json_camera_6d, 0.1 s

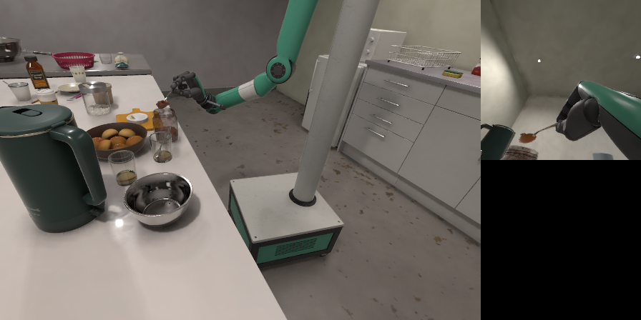R -250 -272 880, -54 43 -72, -8 -88 -47, 0, tips 21 52 152, 25 68 154, 9 56 79. Camera 1185, 8 -83 -55
{"arm": {"position": [-0.250, -0.272, 0.880], "rotation": [0.837, 0.196, -0.511, -0.079, -0.880, -0.468], "gripper": 0.000, "thumb": [0.021, 0.052, 0.152], "index": [0.025, 0.068, 0.154], "middle": [0.009, 0.056, 0.079]}}

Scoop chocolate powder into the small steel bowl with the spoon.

{"arm": {"position": [-0.250, -0.273, 0.879], "rotation": [0.837, 0.196, -0.511, -0.079, -0.881, -0.467], "gripper": 0.000, "thumb": [0.028, 0.077, 0.141], "index": [0.029, 0.042, 0.142], "middle": [0.009, 0.056, 0.079]}}
